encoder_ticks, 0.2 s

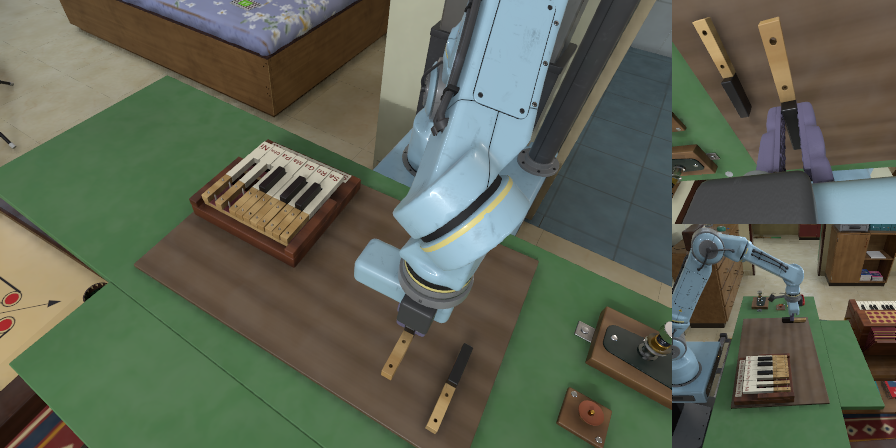R joints -25 27 -9 94 -14 69 -8, 550 166 88, 1 1 -100, 6 -100 -1, 11. Torso joints 399. Camera 787 209 520, -54 -36 -76, -57 82 1
1766,2358,1949,3119,1890,2831,1959,11,399

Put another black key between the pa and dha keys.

1810,2316,1944,3155,1884,2845,1905,0,399
